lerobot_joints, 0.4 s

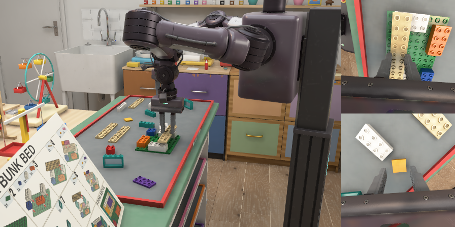R joints 98 22 -131 43 -67 33 -119, 645 -314 52, 0 1 -100, 81 -58 -1, 45. L joints 107 41 -116 126 -70 1 94, 368 146 66, 0 0 -100, 98 22 0, 25. Torso joints 685. Base. Camera -184 1219 530, 43 -85 -32, -89 -45 0
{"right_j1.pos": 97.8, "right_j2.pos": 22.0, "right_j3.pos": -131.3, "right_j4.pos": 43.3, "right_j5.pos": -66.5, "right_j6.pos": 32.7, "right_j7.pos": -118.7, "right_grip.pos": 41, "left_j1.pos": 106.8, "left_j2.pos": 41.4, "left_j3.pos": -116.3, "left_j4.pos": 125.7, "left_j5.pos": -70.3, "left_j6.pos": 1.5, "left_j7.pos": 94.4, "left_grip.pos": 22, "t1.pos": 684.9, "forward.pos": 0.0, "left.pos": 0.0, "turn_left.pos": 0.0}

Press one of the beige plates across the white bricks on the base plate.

{"right_j1.pos": 97.4, "right_j2.pos": 21.8, "right_j3.pos": -131.3, "right_j4.pos": 43.2, "right_j5.pos": -66.2, "right_j6.pos": 32.4, "right_j7.pos": -118.4, "right_grip.pos": 41, "left_j1.pos": 106.5, "left_j2.pos": 41.3, "left_j3.pos": -116.5, "left_j4.pos": 125.5, "left_j5.pos": -70.1, "left_j6.pos": 1.2, "left_j7.pos": 94.1, "left_grip.pos": 13, "t1.pos": 685.0, "forward.pos": 0.0, "left.pos": 0.1, "turn_left.pos": 0.0}
